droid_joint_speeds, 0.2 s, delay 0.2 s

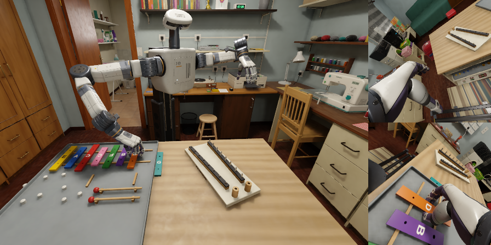R joints 96 115 -124 109 117 -46 -75, 284 -482 23, 0 0 -100, 66 75 0, 27, tips 15 26 125, 24 68 126, 6 68 126, -10 40 66, -21 39 59. L joints 99 68 -76 129 -94 74 -144, 450 201 309, 0 0 -100, -88 48 0, 96, tips 15 12 123, 21 -106 124, 4 -106 125, -13 -107 122, -28 -104 102. Torso joints 708. Base. Camera 935 -762 533, -65 62 -45, 69 72 -1

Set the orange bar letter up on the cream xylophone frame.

[-0.07, 0.09, 0.26, 0.11, -0.05, -0.16, 0.14, 0.89, 0.000, 0.010, -0.002, 0.002, -0.005, 0.002, 0.000, 0.000, 0.000, 0.000, 0.000, -0.012, 0.000, 0.000, -0.009, 0.00, 0.01, 0.00, 0.00, 0.00, 0.00, 0.00, 0.00, 0.000, 0.000, 0.000, 0.000, 0.000, 0.000, 0.000, 0.000, 0.000, 0.000, 0.000, 0.000, 0.000, 0.000, 0.000, 0.000, 0.000, 0.000, 0.00]
